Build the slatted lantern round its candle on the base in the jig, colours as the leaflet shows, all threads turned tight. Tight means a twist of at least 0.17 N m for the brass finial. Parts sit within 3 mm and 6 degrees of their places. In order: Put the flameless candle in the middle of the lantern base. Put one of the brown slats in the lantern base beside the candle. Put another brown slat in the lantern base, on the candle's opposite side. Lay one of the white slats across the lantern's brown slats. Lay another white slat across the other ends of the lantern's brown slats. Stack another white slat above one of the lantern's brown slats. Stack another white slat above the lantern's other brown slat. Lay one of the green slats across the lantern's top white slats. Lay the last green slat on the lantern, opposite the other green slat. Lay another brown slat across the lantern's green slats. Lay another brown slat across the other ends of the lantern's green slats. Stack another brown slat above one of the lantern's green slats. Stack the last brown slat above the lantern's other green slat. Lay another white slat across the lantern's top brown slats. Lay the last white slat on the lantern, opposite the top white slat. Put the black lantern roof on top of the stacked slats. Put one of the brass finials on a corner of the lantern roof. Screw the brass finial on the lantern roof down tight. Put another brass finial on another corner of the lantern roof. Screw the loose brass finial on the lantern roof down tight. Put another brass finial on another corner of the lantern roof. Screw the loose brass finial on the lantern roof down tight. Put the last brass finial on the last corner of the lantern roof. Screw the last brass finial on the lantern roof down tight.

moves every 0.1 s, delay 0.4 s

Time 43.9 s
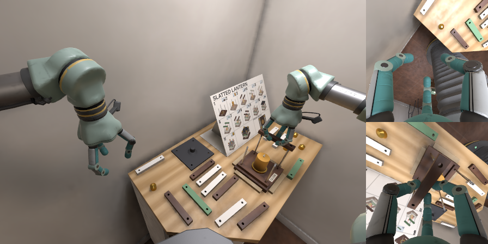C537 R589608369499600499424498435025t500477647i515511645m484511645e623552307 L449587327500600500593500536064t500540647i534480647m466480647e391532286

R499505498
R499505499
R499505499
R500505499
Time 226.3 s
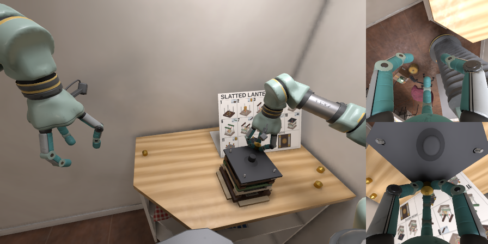C537 R571612364500600500450500586019t500483645i515509646m485508646e618563312 L434571322500600500593500536064t500540647i535480647m465480647e383522274

R500498499500434500500t500499500i502501500m498502500
R499498499500433500500t500498500
R499499499500433500500t500498501
R499499498501433500500t500498501i501501501m498501501
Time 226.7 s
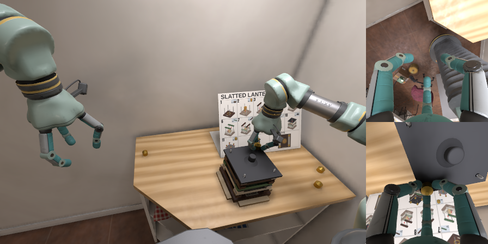C537 R571612364500600500416500554024t500480646i518510646m482509646e618561312 L434571322500600500593500536064t500540647i535480647m465480647e383522274

R499498498501434500500
R499498498500434500500
R499498499500434500500
R500498499500433500500
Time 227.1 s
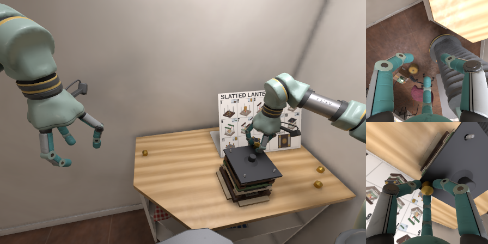C537 R571612364500600500407500462029t500478646i520511646m481511646e618560312 L434571322500600500593500536064t500540647i535480647m465480647e383522274

R500498499501433500500
R500498498501434500500
R499498498501434500500
R499498498500434500500
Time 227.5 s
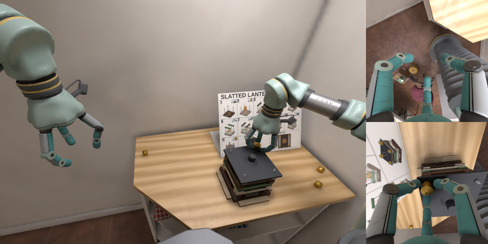C537 R571612364500600500467500406032t500476646i521512647m479512647e619559312 L434571322500600500593500536064t500540647i535480647m465480647e383522274

R499498499500433500500e499493503
R500499499500433500500
R500498499501433500500
R500499498500434500500
